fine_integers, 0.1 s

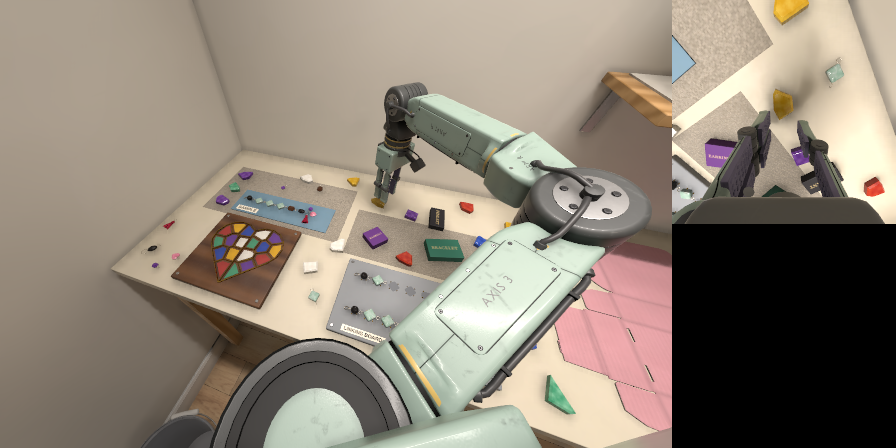R 717 -264 843, -1 0 -100, 46 -89 0, 34. Base. Head -11 49. Camera 233 -15 1290, 65 -13 -75, -20 -98 0
71681,-26370,84299,-30516,-7357,92,3441,0,0,0,-1975,8466

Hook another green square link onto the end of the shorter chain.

76821,-28468,84151,-30913,-5576,-42,3441,2,-8,0,-1966,8464
